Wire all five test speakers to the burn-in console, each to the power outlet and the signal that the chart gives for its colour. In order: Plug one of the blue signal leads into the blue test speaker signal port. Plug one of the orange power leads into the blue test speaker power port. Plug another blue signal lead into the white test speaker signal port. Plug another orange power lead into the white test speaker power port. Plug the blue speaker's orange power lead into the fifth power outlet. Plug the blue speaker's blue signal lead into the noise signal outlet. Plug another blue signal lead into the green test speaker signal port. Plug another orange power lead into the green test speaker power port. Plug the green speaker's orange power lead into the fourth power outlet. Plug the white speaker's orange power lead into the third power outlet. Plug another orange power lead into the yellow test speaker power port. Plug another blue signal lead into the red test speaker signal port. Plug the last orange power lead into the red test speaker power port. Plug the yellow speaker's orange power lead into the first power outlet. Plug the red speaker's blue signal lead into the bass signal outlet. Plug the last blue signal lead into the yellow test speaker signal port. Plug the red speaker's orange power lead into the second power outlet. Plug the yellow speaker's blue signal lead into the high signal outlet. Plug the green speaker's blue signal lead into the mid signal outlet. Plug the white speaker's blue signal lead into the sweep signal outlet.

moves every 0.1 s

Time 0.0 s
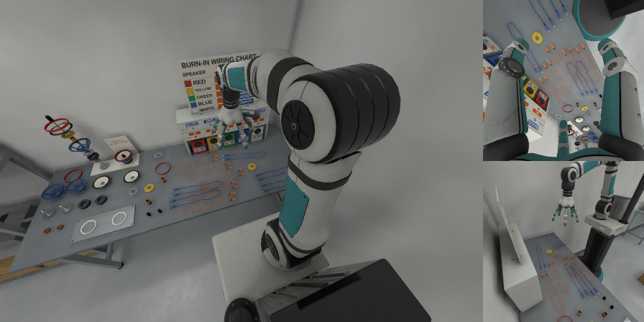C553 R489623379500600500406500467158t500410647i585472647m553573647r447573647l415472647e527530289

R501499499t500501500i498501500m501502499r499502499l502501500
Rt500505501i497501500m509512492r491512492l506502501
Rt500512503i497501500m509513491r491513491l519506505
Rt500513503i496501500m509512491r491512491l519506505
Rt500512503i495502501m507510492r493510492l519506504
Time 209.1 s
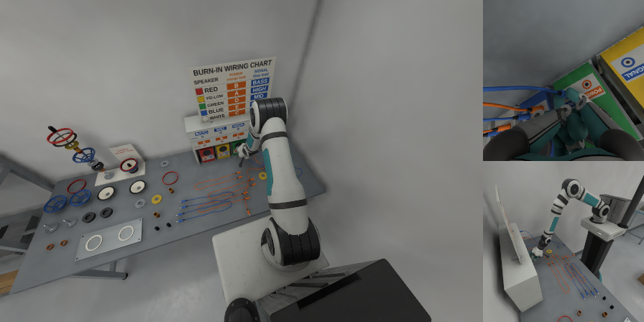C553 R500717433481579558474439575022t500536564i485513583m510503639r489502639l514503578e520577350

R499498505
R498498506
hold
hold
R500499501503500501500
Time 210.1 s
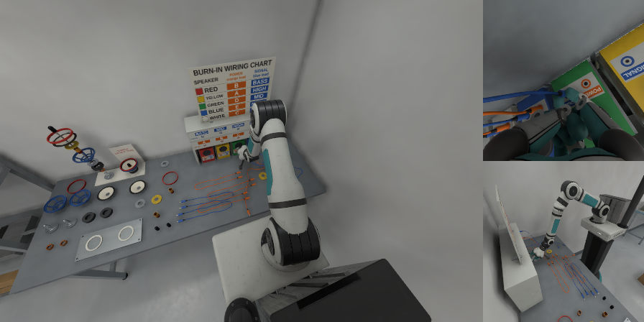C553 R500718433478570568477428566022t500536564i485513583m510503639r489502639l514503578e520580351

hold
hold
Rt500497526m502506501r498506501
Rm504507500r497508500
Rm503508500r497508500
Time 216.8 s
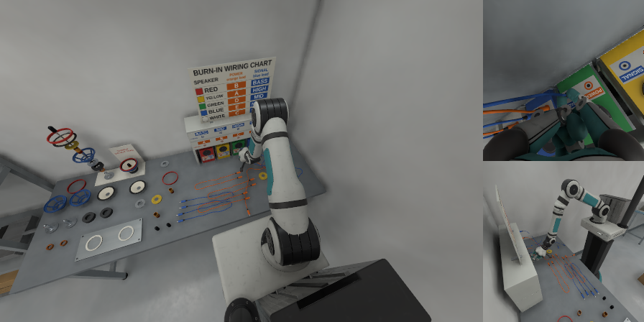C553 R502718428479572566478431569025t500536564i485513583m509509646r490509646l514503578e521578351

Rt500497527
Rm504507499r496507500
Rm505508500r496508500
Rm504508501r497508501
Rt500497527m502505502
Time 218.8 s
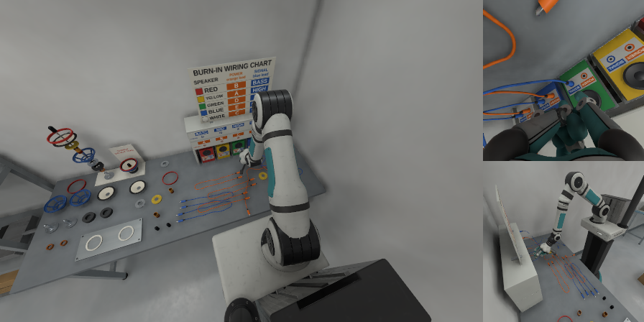C553 R504709417483571568484430570046t500536564i485513583m517523647r483523646l514503578e521568345

R495496479501517500500
R491502482502520499500
R489505485502522498500
R489505486503523497500
R489505486503523496500
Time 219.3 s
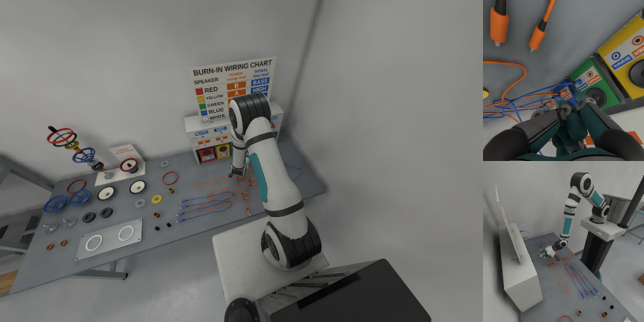C553 R500711409512569572508427568047t500537565i485513583m517523647r483523646l514503578e505568341

R489506486502524496500
R489505487502525497500
R489505487502527499500t500497527
R489505488502528500500
R489505489500530502500
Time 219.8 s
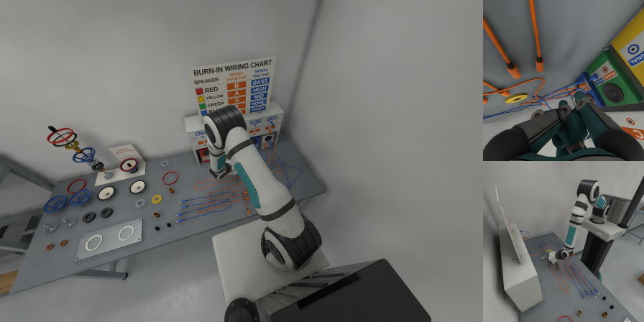C553 R495714402546566560536425555046t500536564i485513583m517523647r483523646l514503578e488576336

R489505489499532505500
R490504489498532507500
R491503490496532509500
R493503492495528509500
R496502495496520508500
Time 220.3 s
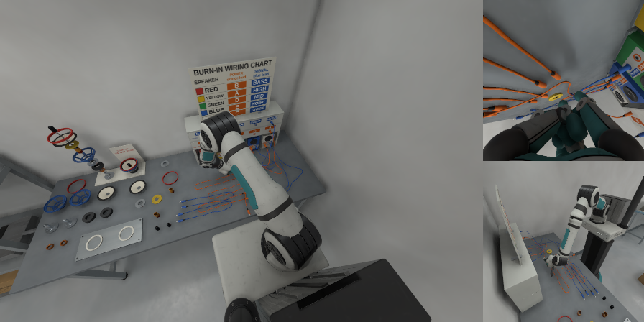C553 R490716396560576526569434530046t500536564i485513583m517523647r483523646l514503578e485581337

R499500497498512505500t500496527
R500499499499505502500t500497527
Rt500498527
hold
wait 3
R502499499
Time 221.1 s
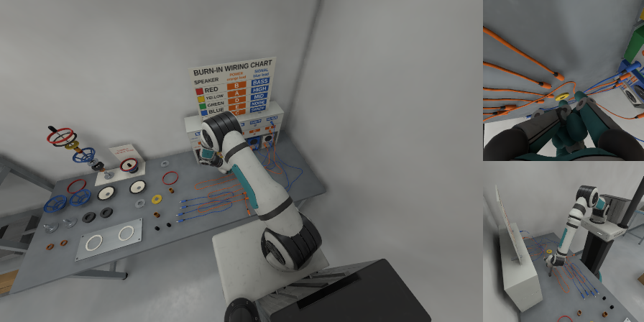C553 R490717396560578521573437526046t500537565i485513583m517523647r483523646l514503578e485582338

Rt500496526
R502499500
hold
hold
R500504499500501500500
R499510498
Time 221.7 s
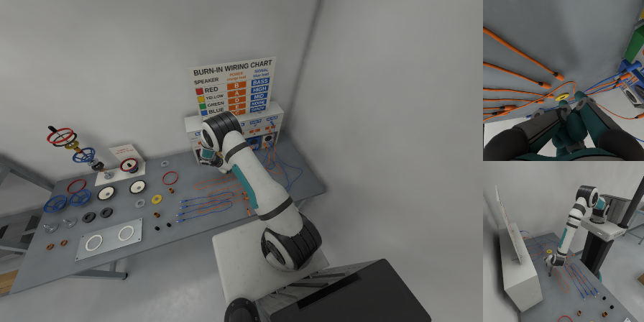C553 R490717396560578521573437525046t500536564i485513583m517523647r483523646l514503578e485583338

R499517497500502500500
R498521497500502501500
R499520498
R500515499t500496527
R501509499
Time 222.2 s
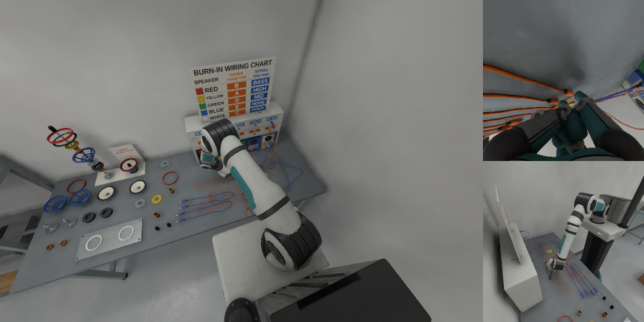C553 R489727395560578519574437524046t500536564i485513583m517523647r483523646l514503578e483591340

R501505499t500497527
Rt500498527
hold
hold
Rm495493501r505493501
Rm492489496r508490497
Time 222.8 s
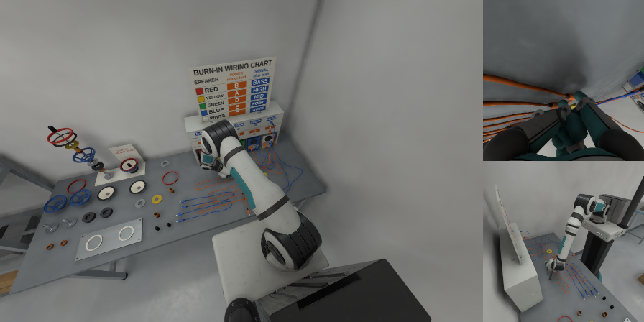C553 R489728395560578519574437524043t500537565i485513583m515521648r485521647l514503578e483592341

Rm491489495r508489496
Rt500496526m490487492r509488494
R501500499m490487491r510489493
Rm489488491r511489492
Rm487489490
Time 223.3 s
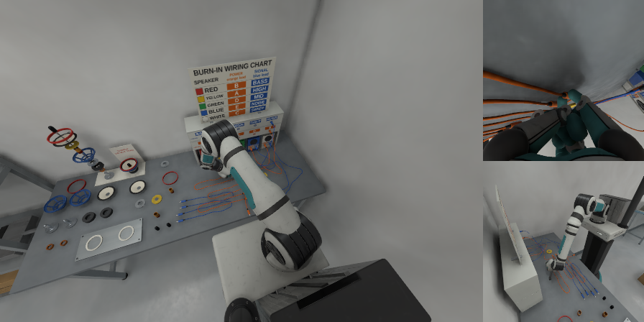C553 R489728395560578519574437524028t500536564i485513583m511510643r489511644l514503578e483592341

Rr510492493
Rm487492491r510494494
hold
Rm488493492
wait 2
R501500499
R501496499
R501489499500499500500
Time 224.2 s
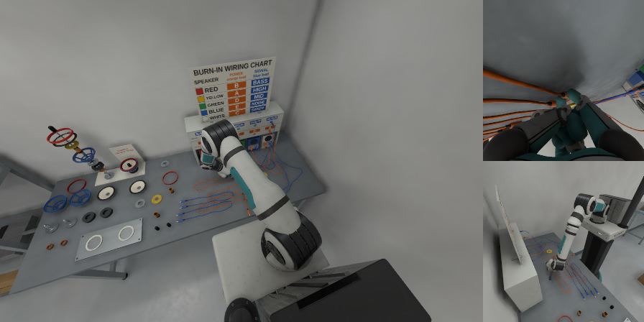C553 R489727395560578519574437524025t500536563i485513583m510507642r489508642l514503578e483591340

R502481500501496499500
R503477501503489497500
R505477503504481495500
R508480505504473493500
R510484506505469493500
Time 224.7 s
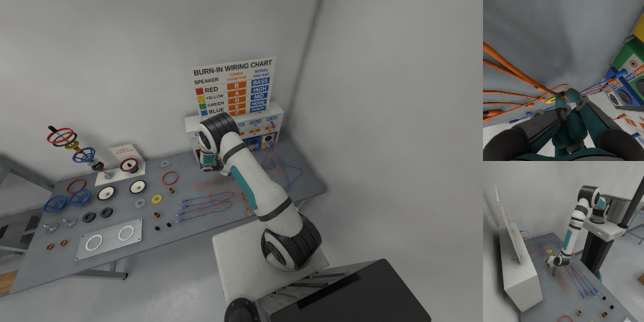C553 R491717397557572539561431539025t500537565i485513582m510506641r489506642l514503578e484581336

R510487507504468496500
R510489508502469499500
R510490509500471501500
R509492509499473502500
R508494510498475503500
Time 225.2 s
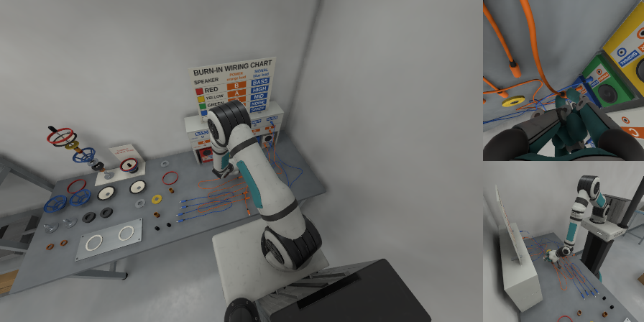C553 R494712402530570565531429562024t500536564i485513583m510506641r489506641l514503578e493570336

R506498512497476504500
R505501514497476504500
R505503515496477504500
R504505515496477503500
R503506517496477503500
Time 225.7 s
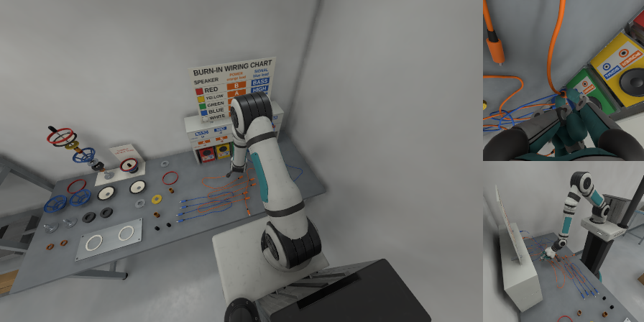C553 R495713409497575566506434575025t500537565i485513582m510506641r489506641l514503578e508568341

R501508519496480501500
R500508522497484500500
R497508522499489500500
R497507519500494500500
R497504514
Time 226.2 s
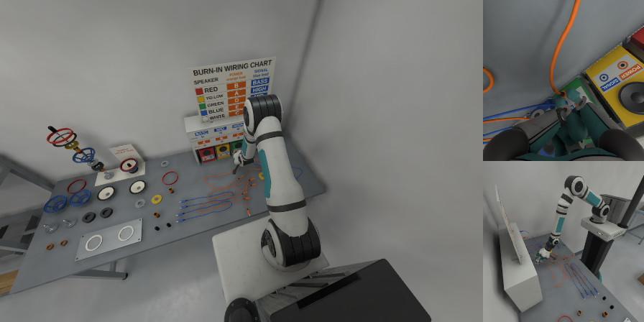C553 R494718420481578560487438577024t500536564i485513583m510506641r489506641l514503578e515573347

R498502508
R499501503
hold
R500499500
hold
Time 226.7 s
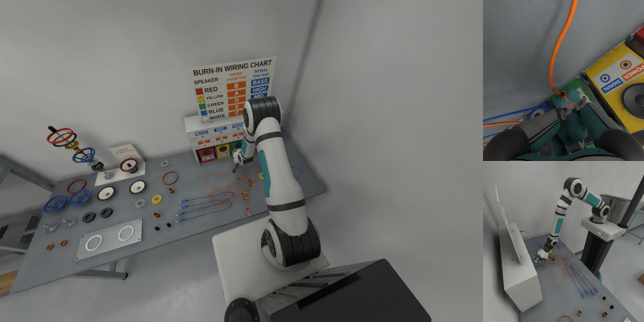C553 R493719422481578560487438577024t500535563i485513583m510506641r489506641l514503578e515575348

hold
hold
hold
R500499499
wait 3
R501498501501498498500
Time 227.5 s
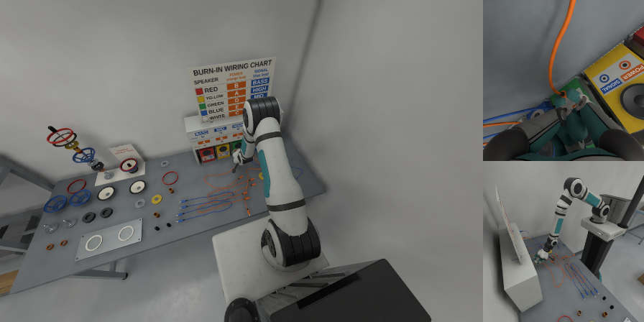C553 R493719422481578560486438577024t500536564i485513582m510506641r489506641l514503578e514575348

R500497503502496497500
R499497505504494496500
R499497506504493495500
R499498506503495496500
R499498506
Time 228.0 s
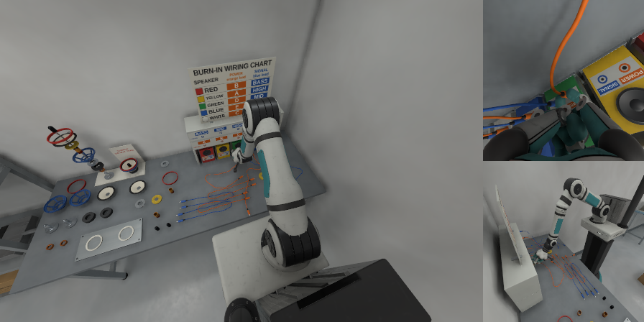C553 R492718425480576562474435572024t500536564i485513582m510506641r489506641l514503578e514576348

R499499505
R500498505
R500498505
R499498505
hold
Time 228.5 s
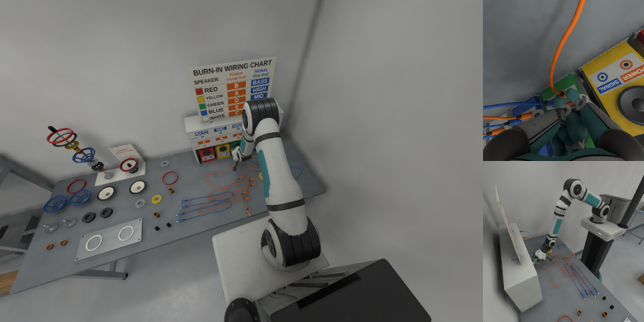C553 R491717428481576562474435572023t500535563i485513583m510504640r488504640l514503578e514577349

R500498502
hold
hold
hold
R500499502
R500499504
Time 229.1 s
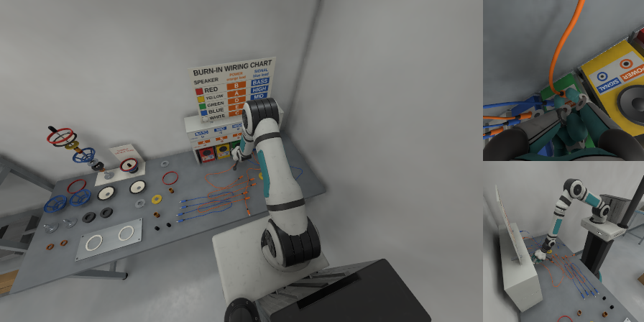C553 R491717429481576562474435572022t500536563i485513583m510503639r489503640l514503578e514577349

R500500504
hold
R501499500
R502499497
R502500497
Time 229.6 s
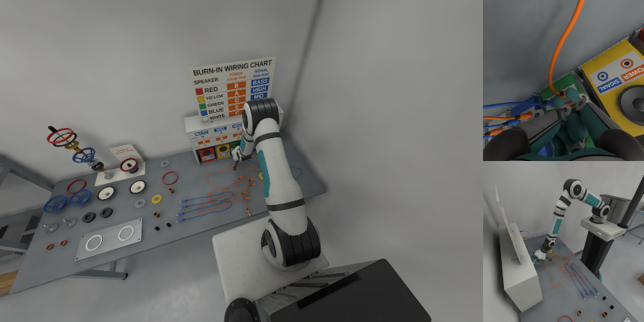C553 R491717429480576562474435572023t500536563i485513583m510504640r489503640l514503578e514577349

hold
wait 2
R501499500
R500499502
R500499503
R499498505
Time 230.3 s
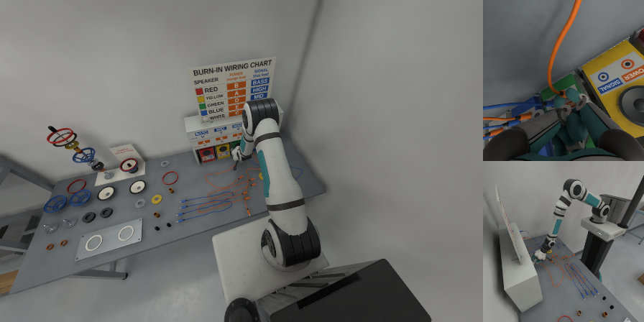C553 R491718429481576562474435572023t500536564i485513582m510503639r489503640l514503578e514577349

R499498505
R499498505
hold
R500499503
R501499500
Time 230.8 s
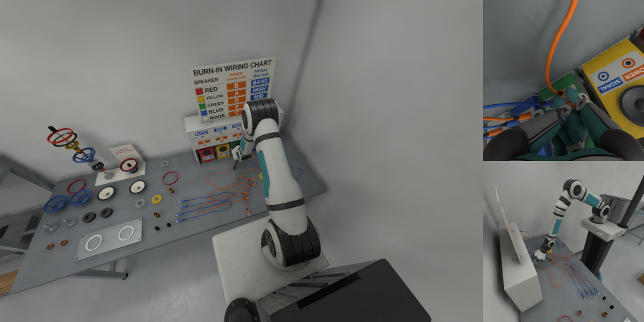C553 R491718430481576562474435572022t500536564i485513582m510501638r489501639l514503578e514577349

R501499497
R501499497
hold
hold
Rt500498526m504507500r496508500
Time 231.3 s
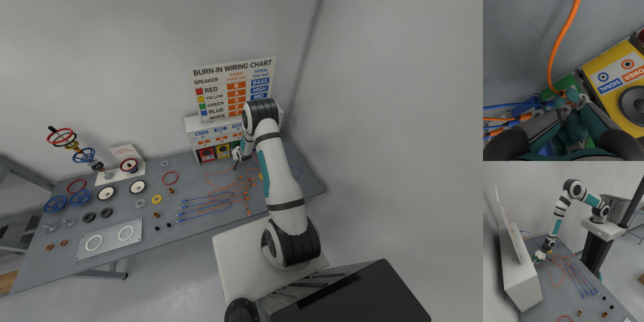C553 R491718429481576562475435572023t500536564i485513582m510503640r489503640l514503578e514577349

Rt500497526m503508500r497508500
Rm502508500r498509500
Rt500498526m504510502r497510501
Rm502507505r499506504
Rm498501503r503500503
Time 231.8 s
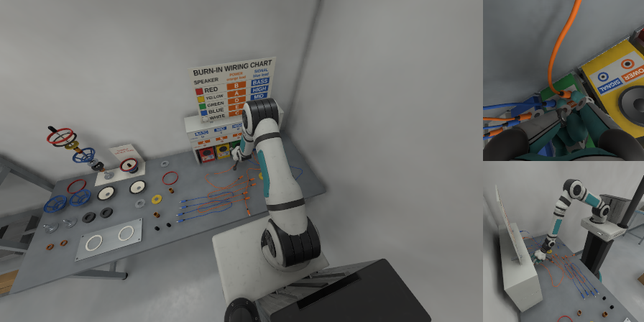C553 R491718429481576562475435572037t500537564i485513582m514516642r485516642l514503578e514577349

Rt500497526m495497502r506496501
Rm496497502r505497501
Rm498500502r502500502
Rt500497526m499501503r502501503
Rt500496526m499502503r503500502
Rt500496526r504500502
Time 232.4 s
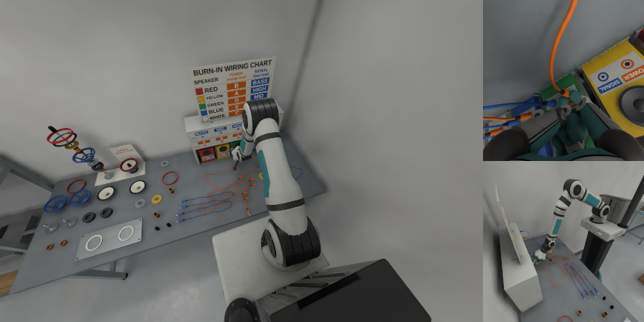C553 R491718429481576562475435572032t500537565i485513582m511514646r489513646l514503578e514577349

R501499499m499502502r503502502
R502499497503500502500m499502501r503503502
R503499494505501503500m499502500r502505501
R504500489504501503500
R505501485m500497497r498498498
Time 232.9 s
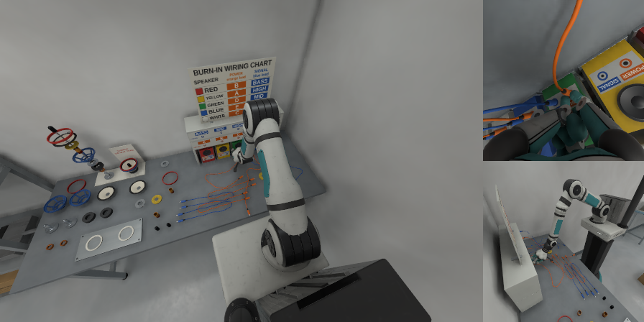C553 R492718426479572566477431569034t500536564i485513582m511517648r492517648l514502578e514577349

R505502486m501496497
R501499500m502495496
Rm501495497
Rm500498499
Rm499502502
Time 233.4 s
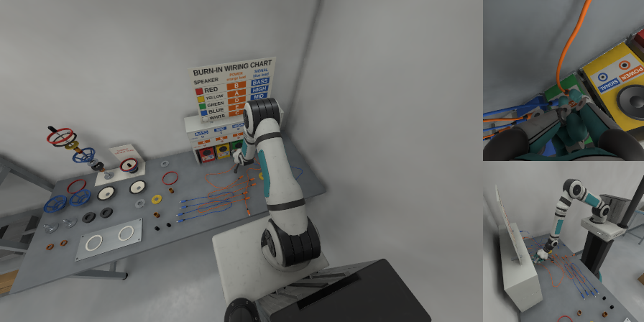C553 R493718425479572566478431568031t500536563i485513582m512512645r489514646l514502578e515577349

hold
Rt500498527m499503502
R502500495m499502501
R503503489
R503504490
R502503496
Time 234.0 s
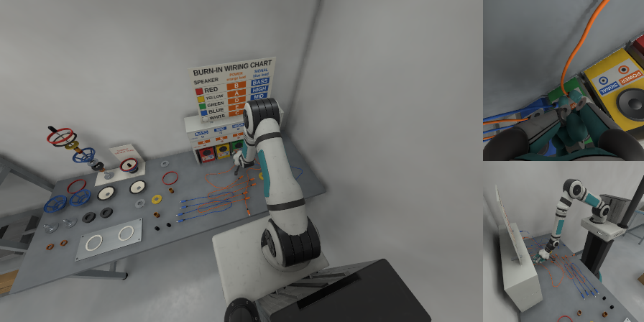C553 R493719422479572566478431568033t500537565i485513582m511515647r489514646l514503578e515577349

R500501502
R499500504t500496526
R499499503m500499500
hold
R501499501m499500500r500501500
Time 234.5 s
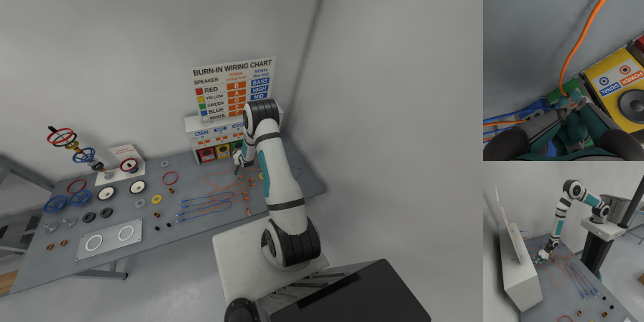C553 R493719423479572566478431568032t500536564i485513582m511514646r489514646l514502578e514578350

Rr500502501
Rm499502500
Rm499503501r501503501
Rm493494499r506494499
Rm491491496r508491496
hold
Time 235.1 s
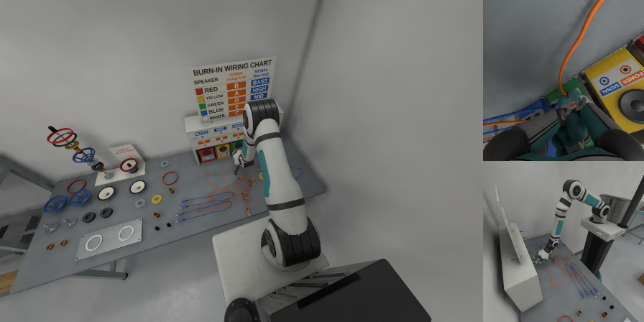C553 R493719423478572566478431568028t500537565i485513582m509511647r491511647l514502578e515578350

Rm494497497r505497498
R501500498500501500500m495499498r504502500
R501499498
Rm494498497r505502499
hold
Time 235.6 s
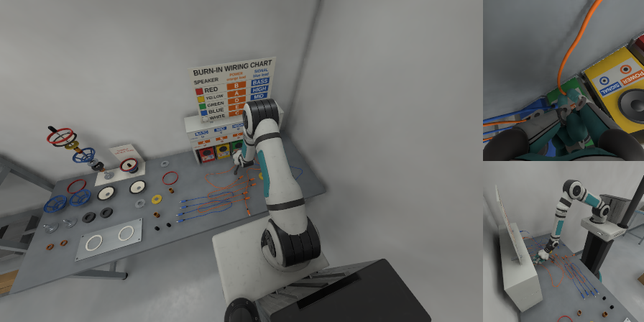C553 R493719423479572566478431569026t500536564i485513582m509510646r491510646l514502578e514578349

hold
hold
R500498502
R499496505
R498494508
R498494510
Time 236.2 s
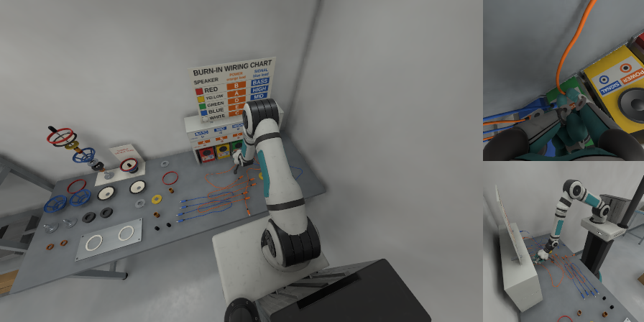C553 R492719425479572566478431569022t500536563i485513582m509506644r491506644l514502578e514578349

R498494511m495503500r504507502
R497495511m496506502r503510503
R497495510m497509503r502512504
R498496508r502513505
R499497506
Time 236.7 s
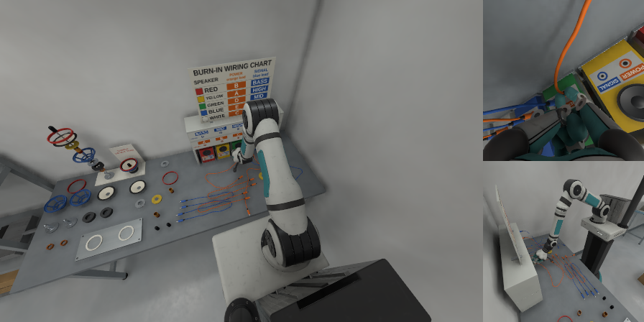C553 R492718427479573566478431569021t500536563i485513582m509503643r490503643l514503578e514577350

R499498506
R498499506
hold
hold
R499499504
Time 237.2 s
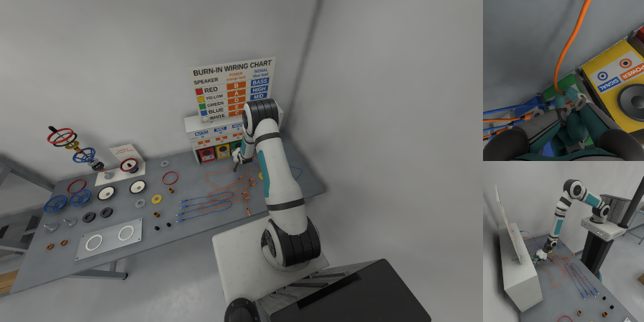C553 R492718427479572566478431569021t500536564i485513582m509503643r490503643l514502578e514578350

R500499502
R501500500
R501500498
R501500497
R501500497t500497526
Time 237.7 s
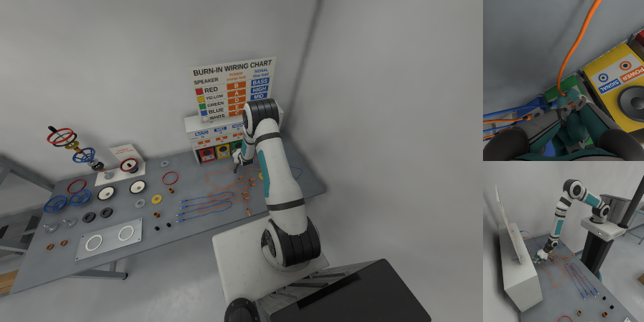C553 R492718425479572566478431569026t500537564i485513582m509509646r490509646l514503578e514577349

R501500498m496502500r503506501
Rt500497526m496500499r504503500
Rm496498498
Rt500496526
Rm505507500r495507500
hold
Rt500498527r495507500
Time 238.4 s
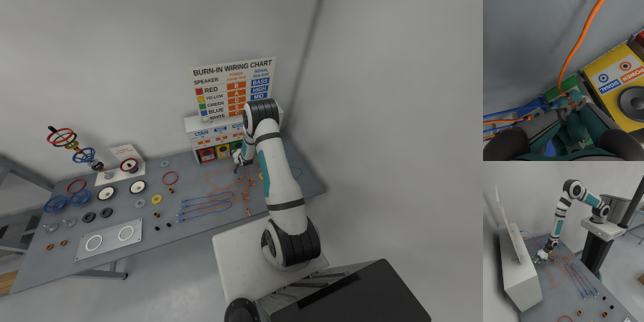C553 R492718425479572566478430569035t500536564i485513582m513515646r487515646l514502578e514578349

Rm505507499r495507499
Rm505508500r496507500
Rm503506501r498505501
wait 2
Rt500496526
hold
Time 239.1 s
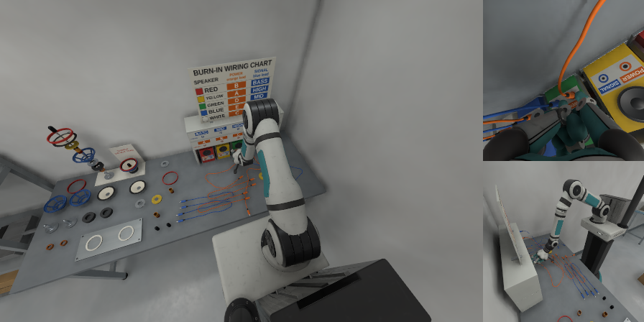C553 R492718425479572566478431569046t500536564i485513582m517523647r483523647l514502578e514578349

Rt500497526
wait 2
R501498498
R502496496
R503492492t500497526
R505487488t500496526
R506482481500501501500t500496526
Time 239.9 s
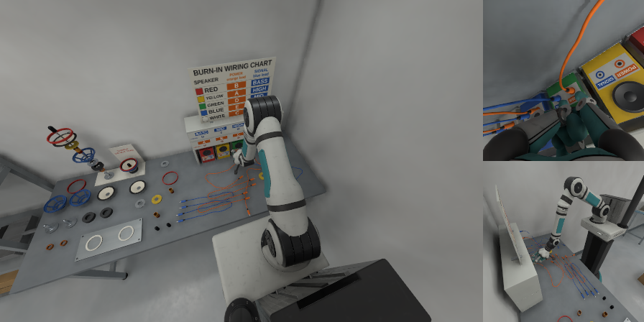C553 R494715421479572566478430568046t500536564i485513582m517523647r483523647l514502578e515574347

R507480474500504501500
R505481469499510500500
R503484467499515500500t500498527
R500490468499519500500
R499495470499523500500
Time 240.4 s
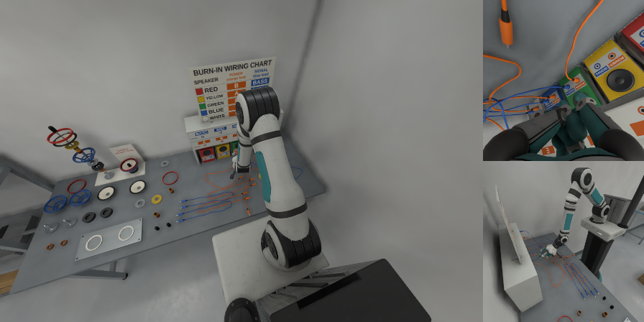C553 R496707405495573569496431573046t500537564i485513582m517523647r483523647l514502578e510563339

R498498471498525499500
R497501473498525499500
R497504475499525499500
R497508478499527499500t500496526
R497512480498529500500
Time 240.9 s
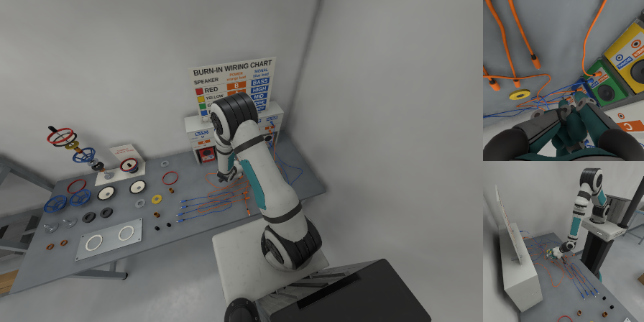C553 R495709392527574561530433568046t500536563i485513582m517523647r483523647l514502578e495564332

R497516482497529501500
R498517485497528502500t500498527
R499514490498523502500
R499509494498516502500
R500504497499508502500
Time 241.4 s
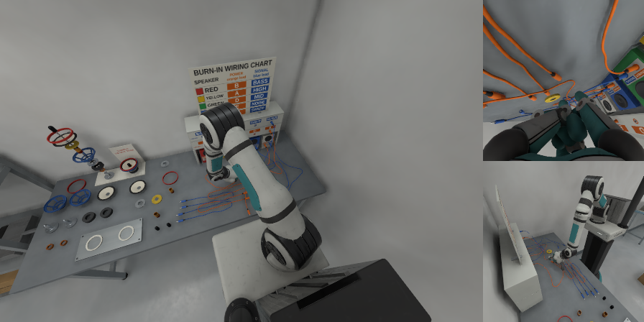C553 R494716386546578543556437553047t500537565i485513582m517523647r483523647l514502578e487571332

hold
R502499499t500496526
hold
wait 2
R501504498500501500500t500498527
R500510497499502500500
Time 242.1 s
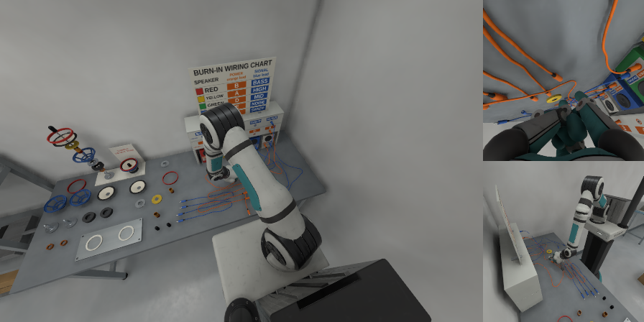C553 R494717385546578543557437553046t500536564i485513582m517523647r483523647l514502578e486572332

R500517495499503499500
R500521495500504499500
R500520496
R500516498t500496526
R501510499
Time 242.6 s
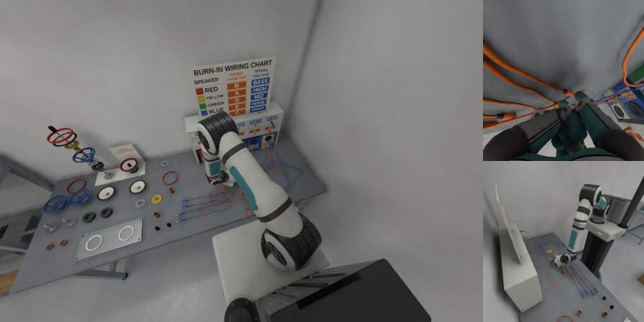C553 R494727384549577540559437550047t500537565i485513582m517523647r483523647l514502578e483581335

R501505499
hold
hold
hold
Rm495493501r505493501
Rm492489497r508489496
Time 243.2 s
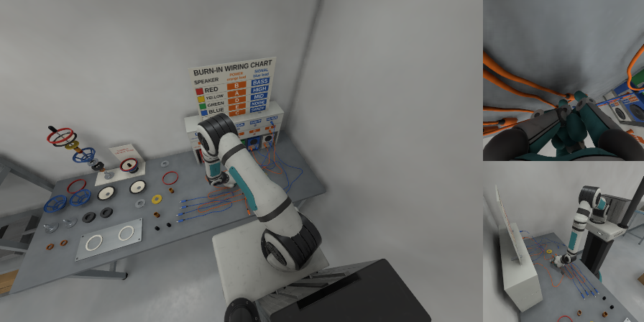C553 R494728384549578540559437550043t500537564i485513582m516521648r485520648l514502578e482582336

Rm491489496r509489495
Rm490487493r510487493
Rm490487491r510488492
Rm489487490r511488491
Rm488489490r512489490
